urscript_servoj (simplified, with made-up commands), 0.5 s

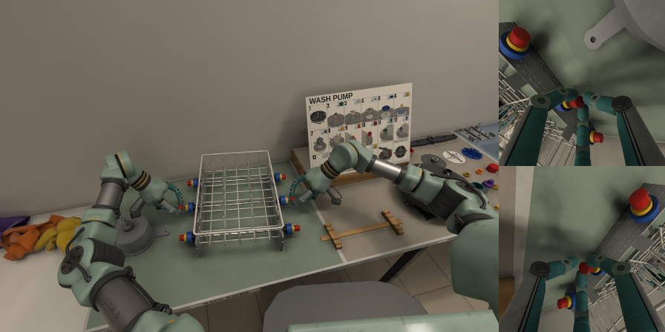R joints 72 26 -76 83 -106 78 116, 555 -7 909, -2 58 -82, -2 82 58, 16, tips 0 -16 147, 14 8 147, -14 8 147. L joints 63 53 -50 59 -124 118 54, 547 410 910, 1 -48 -88, -1 88 -48, 13, tips 0 11 144, 16 -6 145, -15 -6 146. Torso joints 365. Base. Camera 42 176 1571, 72 -3 -69, -6 -100 -2
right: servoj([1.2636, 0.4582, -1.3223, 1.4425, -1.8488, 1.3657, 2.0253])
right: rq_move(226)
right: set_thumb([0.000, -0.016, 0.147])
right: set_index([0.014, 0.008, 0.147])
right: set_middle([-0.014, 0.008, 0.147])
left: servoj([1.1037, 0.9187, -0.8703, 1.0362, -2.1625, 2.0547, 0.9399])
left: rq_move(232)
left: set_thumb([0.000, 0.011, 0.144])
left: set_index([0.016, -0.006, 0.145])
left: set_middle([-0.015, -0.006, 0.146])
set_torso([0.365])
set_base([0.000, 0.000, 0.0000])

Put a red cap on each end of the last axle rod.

right: servoj([1.2627, 0.4453, -1.3255, 1.4362, -1.8539, 1.3628, 2.0325])
right: rq_move(252)
right: set_thumb([0.000, -0.015, 0.146])
right: set_index([0.001, 0.007, 0.141])
right: set_middle([-0.003, 0.007, 0.142])
left: servoj([1.0922, 0.9153, -0.8616, 1.0501, -2.1565, 2.0453, 0.9562])
left: rq_move(255)
left: set_thumb([0.000, 0.010, 0.144])
left: set_index([0.010, -0.005, 0.143])
left: set_middle([-0.009, -0.005, 0.143])
set_base([0.000, 0.000, -0.0002])
